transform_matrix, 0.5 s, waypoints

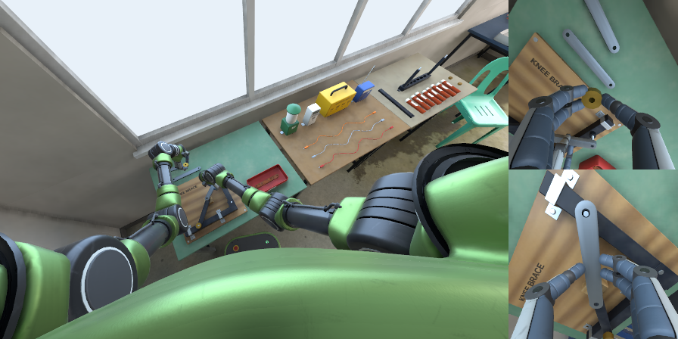R 479 164 901, 0 -1 -100, -50 -87 1, 19, tips 0 -20 145, 12 16 146, -12 16 146. L 618 299 956, -4 2 -100, 89 -46 -5, 18, tips 0 18 144, 12 -16 145, -12 -18 145. Base. Camera 96 -9 1827, 43 -8 -90, -18 -98 0
right matrix: 0.865 -0.501 -0.005 0.479 -0.501 -0.865 -0.006 0.164 -0.001 0.007 -1.000 0.901; gripper: 0.019; thumb: 0.000 -0.020 0.145; index: 0.012 0.016 0.146; middle: -0.012 0.016 0.146
left matrix: 0.463 0.885 -0.042 0.618 0.886 -0.463 0.018 0.299 -0.003 -0.045 -0.999 0.956; gripper: 0.018; thumb: 0.000 0.018 0.144; index: 0.012 -0.016 0.145; middle: -0.012 -0.018 0.145
base: 0.000 0.000 0.000

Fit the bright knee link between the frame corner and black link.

right matrix: 0.865 -0.501 -0.005 0.479 -0.501 -0.865 -0.005 0.164 -0.002 0.007 -1.000 0.888; gripper: 0.004; thumb: 0.000 -0.002 0.138; index: 0.012 0.002 0.140; middle: -0.012 0.000 0.139
left matrix: 0.464 0.885 -0.041 0.617 0.886 -0.463 0.019 0.299 -0.002 -0.045 -0.999 0.956; gripper: 0.004; thumb: 0.000 -0.005 0.134; index: 0.012 0.001 0.138; middle: -0.012 0.000 0.138
